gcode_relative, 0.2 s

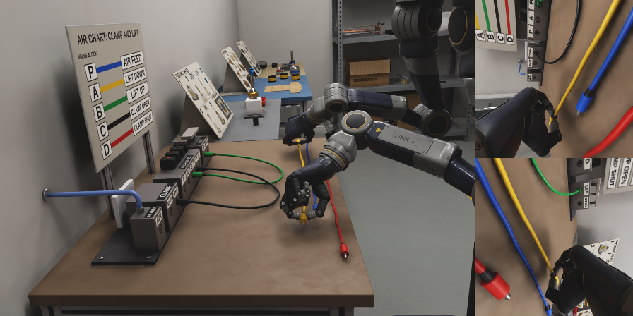R 409 -325 871, 0 -68 -73, 100 7 -7, 2, tips 18 35 106, 19 59 108, 7 45 62, -10 43 56, -22 42 51. L 414 227 872, 8 68 -73, -100 7 -5, 2, tips 17 -34 106, 19 -58 108, 6 -45 62, -10 -43 56, -22 -42 51. Base. Camera 426 1006 1282, 14 -94 -32, -99 -11 -9

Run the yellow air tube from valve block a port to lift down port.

T1 G91 G1 X2.5 Y1.3 Z36.9 A0.1 B0.0 C1.0 S0.0
T1 M100 (thumb) -1.9 -9.0 5.2
T1 M100 (index) -1.7 7.8 5.3
T1 M100 (little) -0.3 -0.2 -1.1
T2 G91 G1 X3.0 Y-1.9 Z37.4 A0.0 B0.1 C-1.6 S0.0
T2 M100 (thumb) -1.0 8.1 5.1
T2 M100 (index) -2.0 -8.7 6.8
T2 M100 (middle) 0.0 -1.1 -1.5
T2 M100 (little) -0.3 0.2 -1.2
